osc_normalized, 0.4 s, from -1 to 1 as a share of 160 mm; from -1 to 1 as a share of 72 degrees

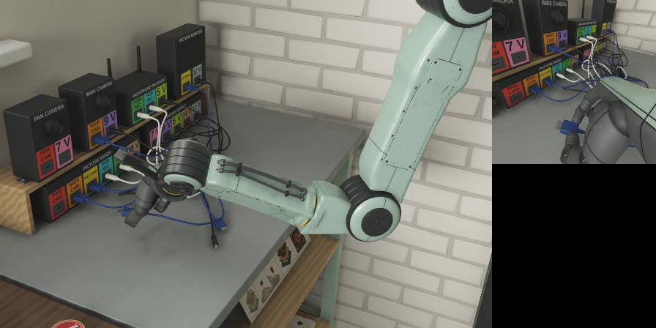R 589 190 63, 49 18 -85, 34 -94 0, 7, tips 23 37 128, 25 72 131, 8 54 75, -14 52 67. Base. Camera -47 1004 707, 39 -80 -46, -90 -45 2

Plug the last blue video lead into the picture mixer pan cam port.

[0.203, -0.001, 0.085, -0.001, 0.005, -0.126, 1.00, 0.000, 0.000, 0.000, 0.000, 0.000, 0.000, 0.000, 0.000, 0.000, 0.000, 0.000, 0.000, 0.000, 0.000, 0.000]
